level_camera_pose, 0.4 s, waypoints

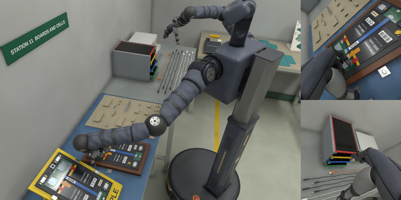R 162 578 1403, -1 100 0, -67 0 74, 96, tips 15 -12 123, 21 106 124, 4 106 125, -13 107 122, -28 104 102. L -217 923 707, -4 99 -11, -23 -11 -97, 40, tips 15 -7 120, 15 -82 119, 6 -43 74, -10 -40 66, -21 -39 60. Base. Camera 957, 3 61 79, 100 -5 0
R540644601499600500433500574096t500500500i500500500m500500500r500500500l500500500 L446731427496599489477489403040t500500500i500500500m500500500r500500500l500500500 B500500500

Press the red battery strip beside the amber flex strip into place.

R539645600500600500433500574096 L446735425497599485477485404050i499482502r500500499l499500500
